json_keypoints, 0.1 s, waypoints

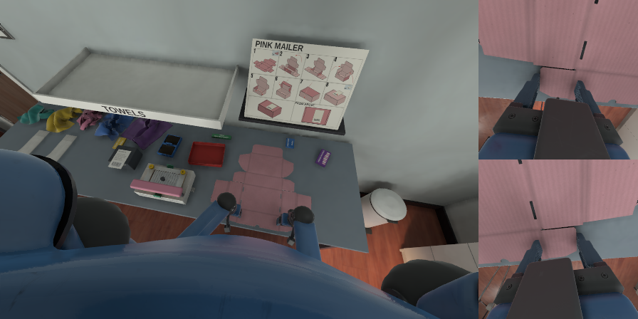R 293 -186 15, 5 5 -100, 3 -100 -5, 71. L 297 85 15, 5 -4 -100, -6 -100 4, 71. Base. Head 10 60. Camera 96 12 916, 49 9 -87, 17 -98 0
{"right": {"points": [287.1, -191.8, 134.5, 291.5, -140.6, 17.0, 294.6, -231.2, 12.6]}, "left": {"points": [290.2, 90.1, 134.3, 293.6, 39.3, 16.4, 299.5, 130.2, 12.7]}, "base": [0.0, 0.0, 0.000], "head": [0.174, 1.048]}

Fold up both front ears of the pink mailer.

{"right": {"points": [258.0, -195.0, 133.8, 291.1, -138.1, 23.8, 293.3, -227.7, 15.0]}, "left": {"points": [261.3, 94.3, 133.4, 292.8, 36.3, 23.5, 297.6, 125.7, 14.6]}, "base": [0.1, -0.5, 0.000], "head": [0.173, 1.048]}
